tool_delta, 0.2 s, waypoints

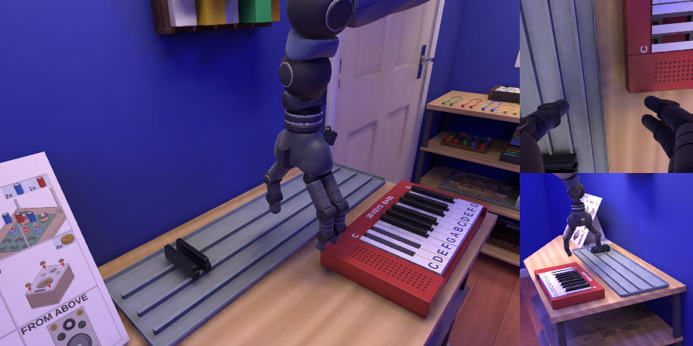R 64 347 524, -1 100 1, 62 1 -78, 112, tips 0 -68 177, 15 66 178, -15 66 178. Base. Camera 438, -1 43 90, 100 3 0

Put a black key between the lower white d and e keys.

R360464501501499499501t500499500i500500501m500500500 B500500500
